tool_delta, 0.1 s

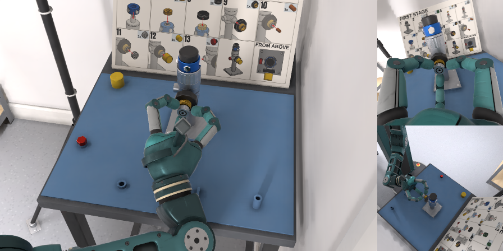R -10 513 509, 18 -1 98, 71 69 -13, 28, tips 0 -22 136, 19 11 136, -19 11 136. Base. Camera 613, 0 74 67, 100 1 0

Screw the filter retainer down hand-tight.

R501499500501499448500t500500499i500500500m500500500 B500500500
